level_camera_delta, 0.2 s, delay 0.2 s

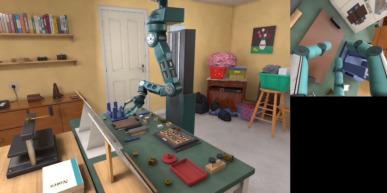R -149 442 1208, -74 66 -14, -49 -39 78, 37, tips 0 -27 153, 24 14 153, -23 14 153. Base. Camera 526, -1 26 97, 100 3 0

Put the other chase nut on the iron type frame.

R487500470510462509501t500500500i500500500m500500500 B500500500
